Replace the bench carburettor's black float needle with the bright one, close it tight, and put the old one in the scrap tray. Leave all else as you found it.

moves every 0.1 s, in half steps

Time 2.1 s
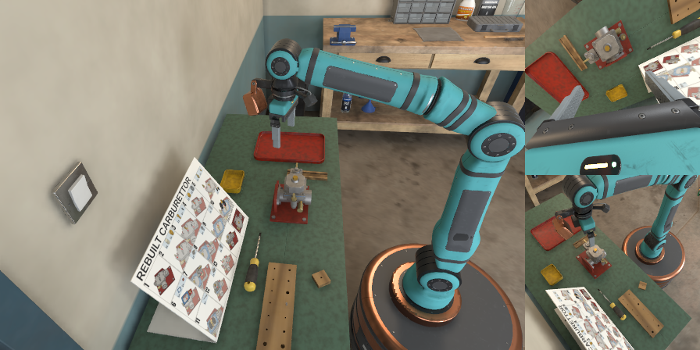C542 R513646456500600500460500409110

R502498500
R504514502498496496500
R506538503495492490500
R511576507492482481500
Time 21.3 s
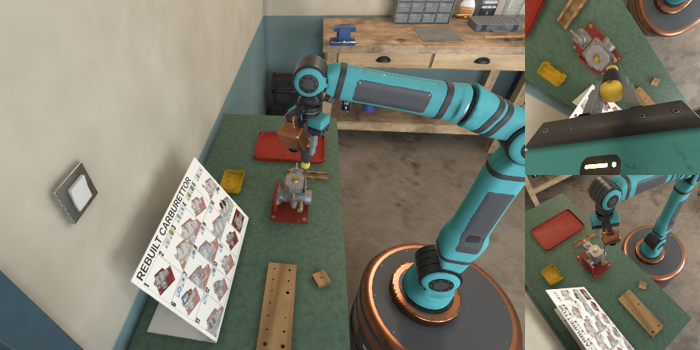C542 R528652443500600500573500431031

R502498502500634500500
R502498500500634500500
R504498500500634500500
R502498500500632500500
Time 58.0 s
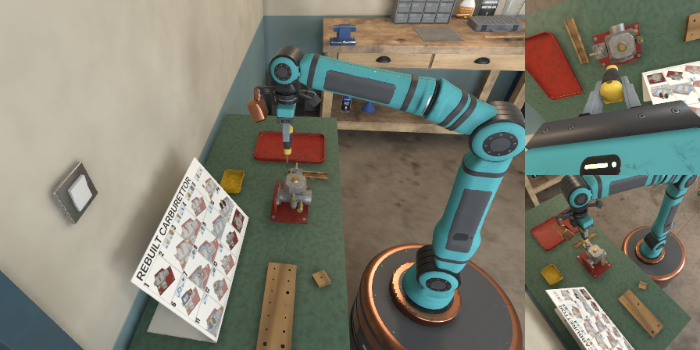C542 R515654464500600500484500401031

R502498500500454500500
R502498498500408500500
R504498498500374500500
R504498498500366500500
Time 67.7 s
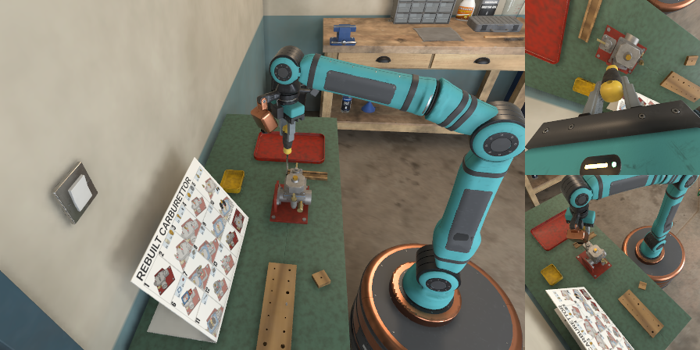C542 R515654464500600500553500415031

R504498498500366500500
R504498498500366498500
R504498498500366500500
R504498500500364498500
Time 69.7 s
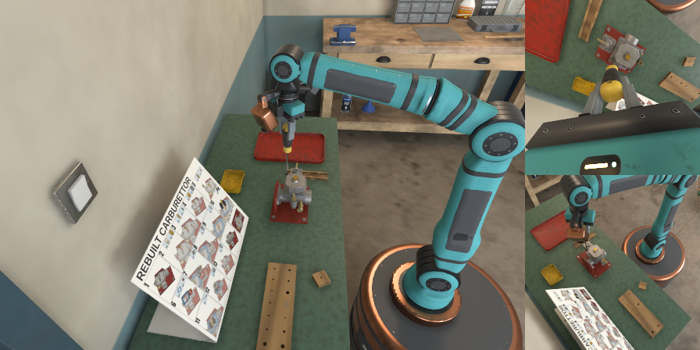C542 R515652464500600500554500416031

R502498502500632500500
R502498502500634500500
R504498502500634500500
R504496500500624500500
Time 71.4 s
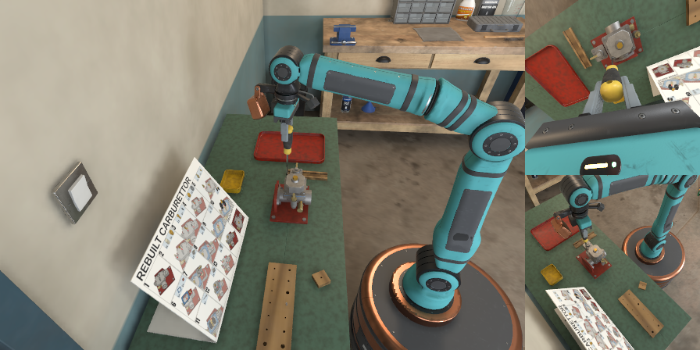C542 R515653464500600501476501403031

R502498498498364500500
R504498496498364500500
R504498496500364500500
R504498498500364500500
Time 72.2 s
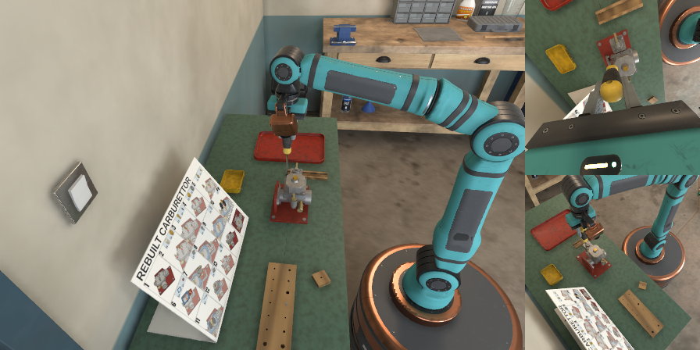C542 R516653463500600500599500483031

R506498499500364500500
R504498500500364500500
R504498502500364500500
R504496500500378500500
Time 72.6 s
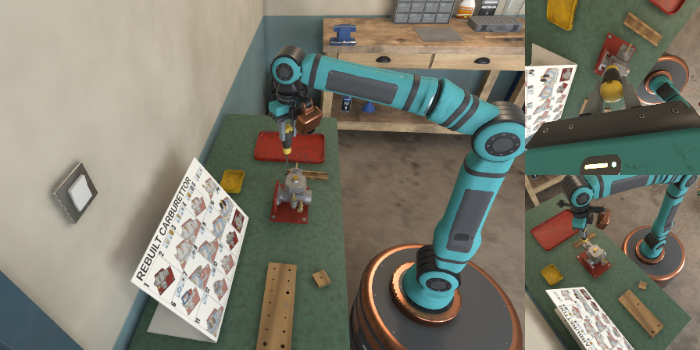C542 R516653463499600500585500552031

R504492500500420500500
R502488500500474500500
R502488498500536500500
R502492498500582500500
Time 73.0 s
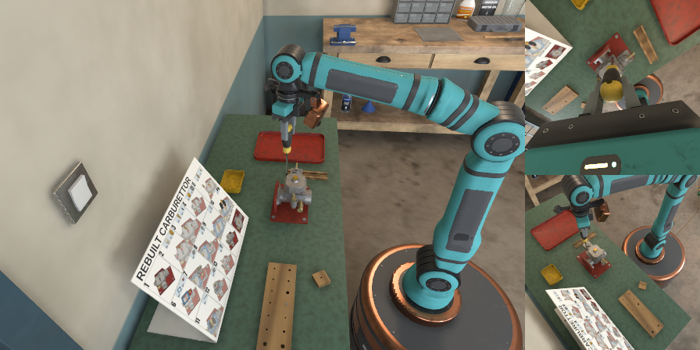C542 R516652464500600500559500580031

R500498498500614500500
R500498498500628500500
R500498500500632500500
R500498500500632500500
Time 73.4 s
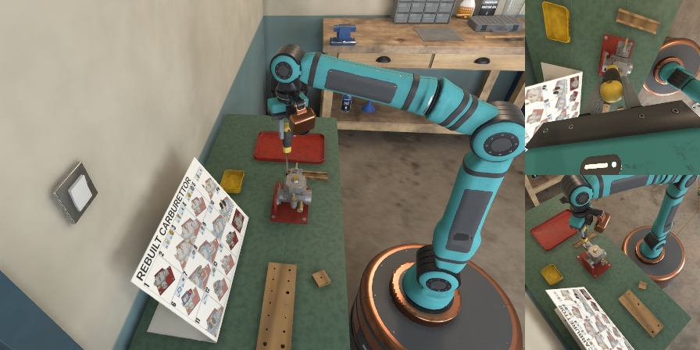C542 R516652463500600500598500521031

R500498500500632500500
R500498500500632502500
R500496500500634502500
R500496502500634502500
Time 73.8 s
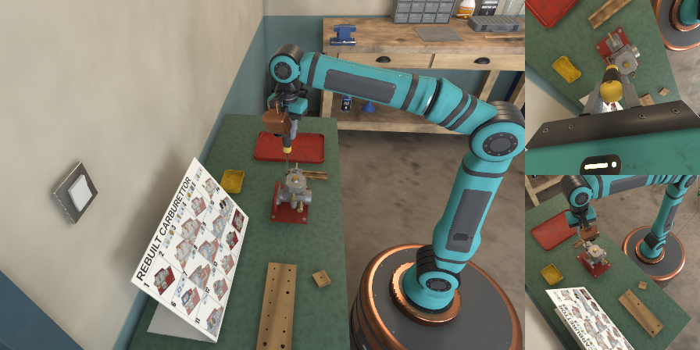C542 R515652463500600500583500444031

R500496502500634500500
R500498502500634500500
R502498502500634500500
R502496502500634502500
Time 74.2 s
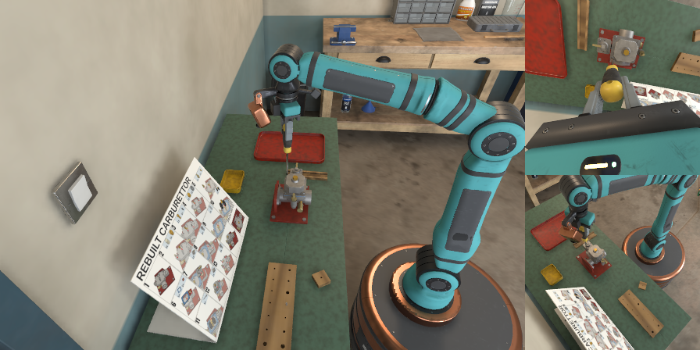C542 R515652464500600500517500401031

R504496502500630502500
R504496502500612500500
R504498502500588500500
R502502500502554500500
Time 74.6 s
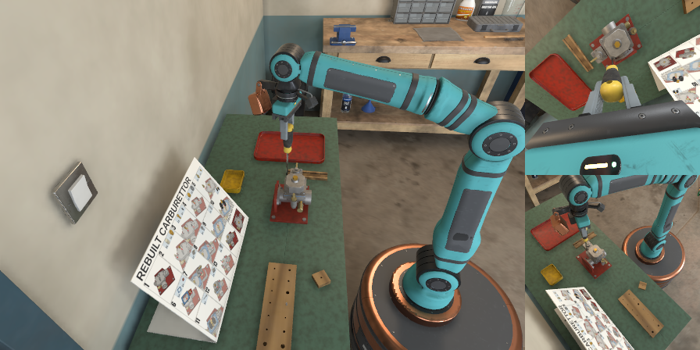C542 R515652464500600500449499414031

R502506500
R502506498
hold
hold
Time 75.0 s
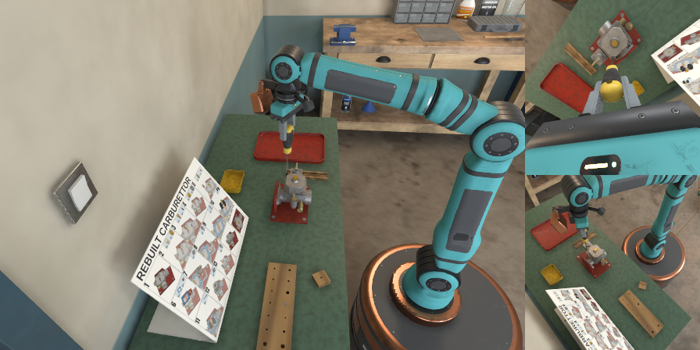C542 R515653464499600501440500420031

R502496500498500498500
R502492500
R504496500
R504502500
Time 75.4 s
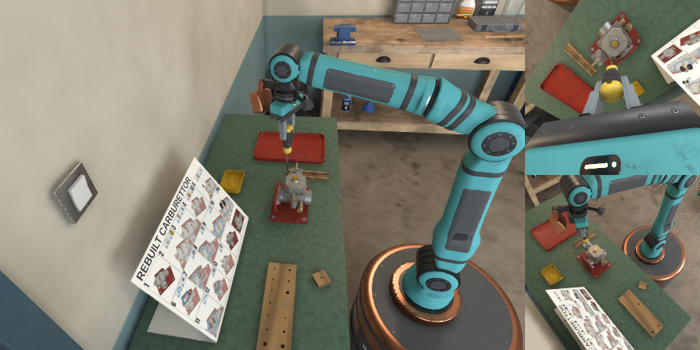C542 R515652464500600500440500420031

hold
R502502500
hold
hold
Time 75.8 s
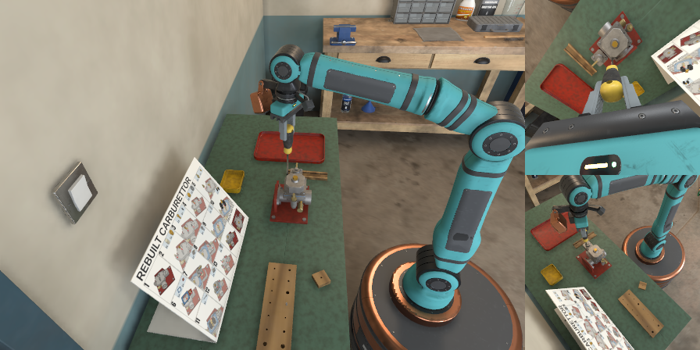C542 R516653464500600500440500420031

R500496500
R500492500
R500496500
R502502500
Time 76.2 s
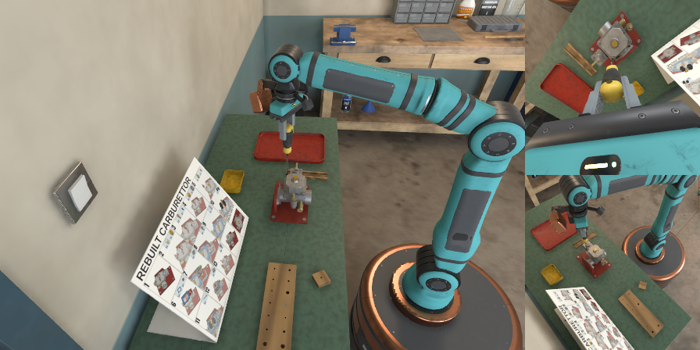C542 R515652464500600500440500420031

hold
hold
hold
hold
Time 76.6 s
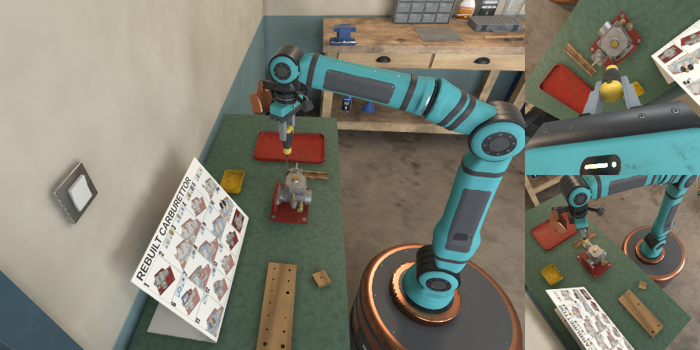C542 R515653464500600500440500420031

R502498498500456502500
R502498496500410502500
R502498496500374502500
R502498496500366500500
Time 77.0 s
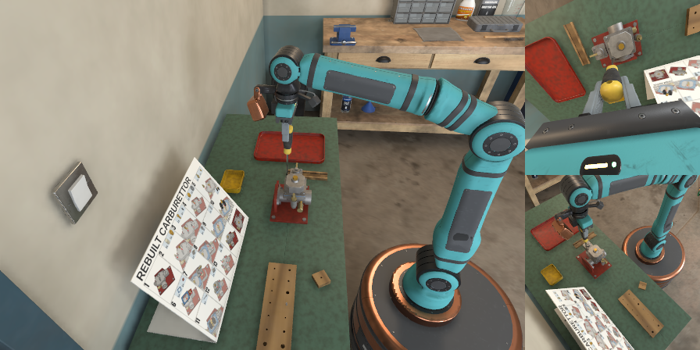C542 R515653464500600500487500401031

R502498498500366500500
R504498498498366500500
R504498498498366500500
R504498498498364500500
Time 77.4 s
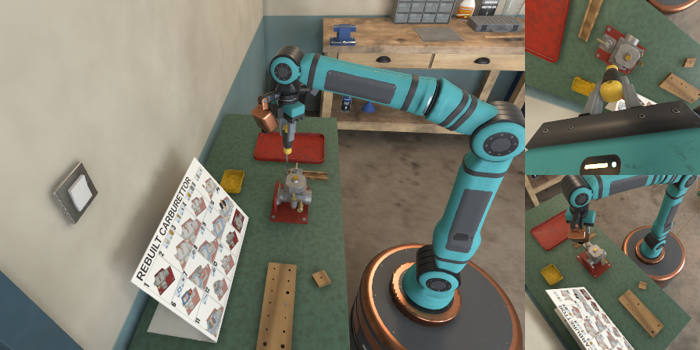C542 R515653464500600500563500422031

R504498498500364500500
R504498498500364500500
R504498498500366500500
R504498500500366500500
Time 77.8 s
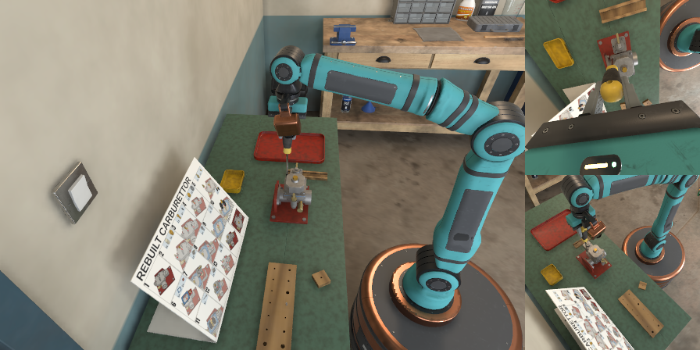C542 R516653463500600500600500493031

R504498500500366500500
R504498500500364500500
R504498500500364500500
R504496500500392500500
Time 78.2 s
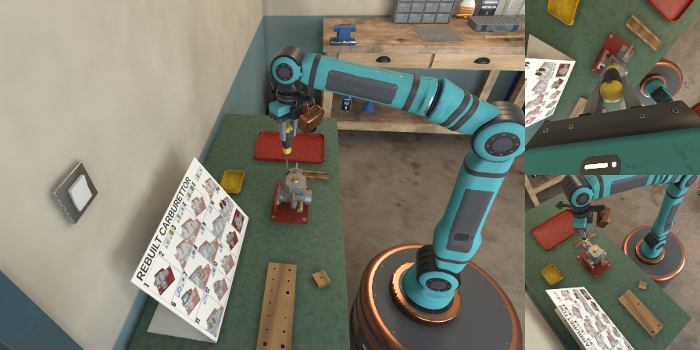C542 R516653463500600500573500568031

R502490500500438500500
R502488500500502500500
R502490498500558500500
R502494498500598500500
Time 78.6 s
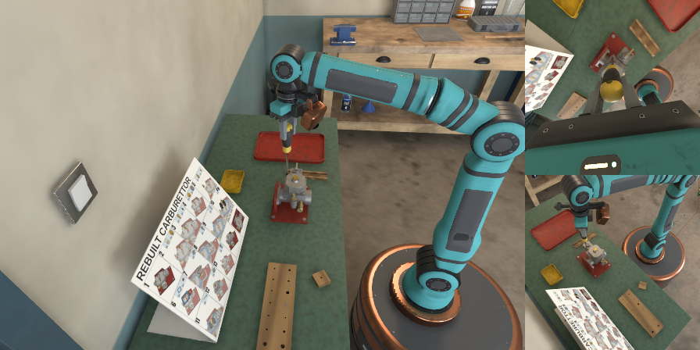C542 R516652463500600500575500566031

R500498498500620500500
R500498500500630500500
R500498500498632500500
R500496500500632502500
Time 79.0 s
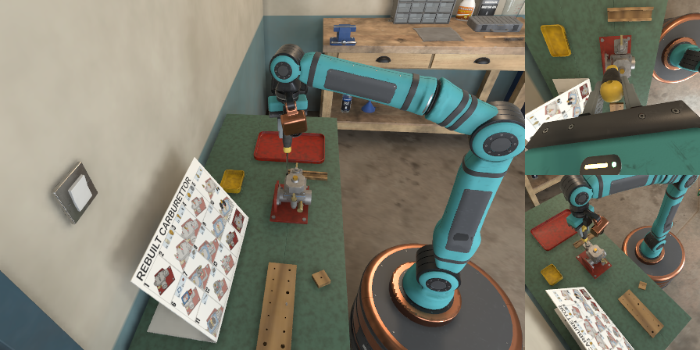C542 R516652463500600500600500494031

R500496500500632502500
R500498500500634500500
R500498500500634500500
R500498502500634500500
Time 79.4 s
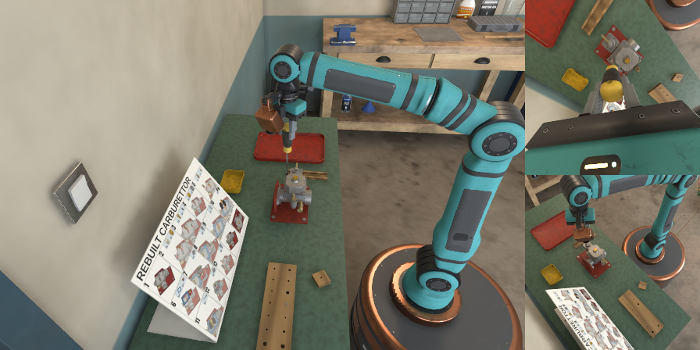C542 R515652464500600500565500424031

R502496502500634502500
R502496502500634502500
R502496502500634500500
R502498502500634500500
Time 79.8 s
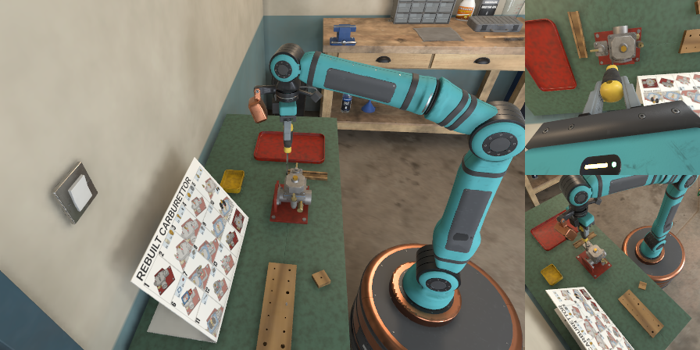C542 R515652464500600499490499401031

R502498502500624500500
R504498502502604500500
R504498500502574500500
R502504500500540500500
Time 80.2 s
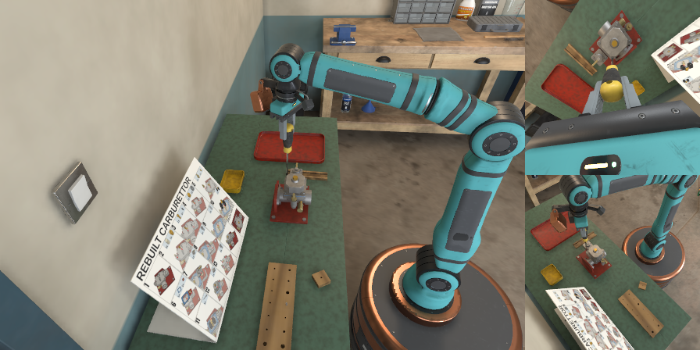C542 R515652464500600500436500423031

R502506500500516500500
hold
hold
hold
